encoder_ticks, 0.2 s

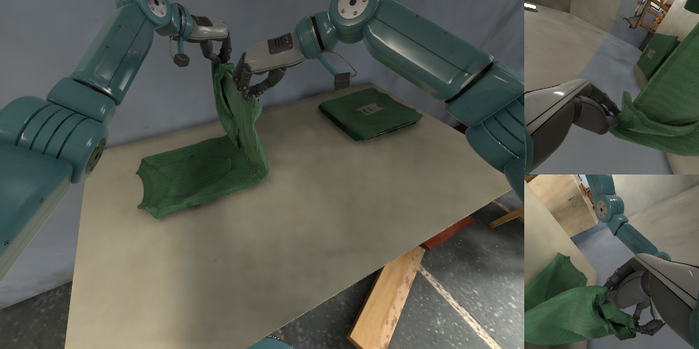R joints 98 22 -71 73 116 -57 -65, 591 24 293, 34 37 -87, -24 92 30, 0, tips 13 42 123, 21 54 125, 4 54 124. L joints 90 9 -35 43 59 -56 -45, 778 112 293, 51 -3 -86, -52 79 -33, 0, tips 14 -42 123, 22 -55 125, 2 -53 125. Torso joints 261. Base. Head 0 49. Camera 165 0 513, 66 0 -75, 0 -100 0
3161,2298,1238,2880,3364,1404,1313,0,13,42,123,21,54,125,4,54,124,3076,2150,1644,2535,2715,1408,1537,0,14,-42,123,22,-55,125,2,-53,125,261,0,0,2048,2047,2601

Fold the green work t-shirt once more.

3166,2276,1222,2892,3338,1417,1345,0,20,72,107,19,32,114,5,43,119,3045,2189,1652,2599,2719,1387,1548,0,20,-72,106,19,-32,114,4,-43,119,261,0,0,2048,2047,2601
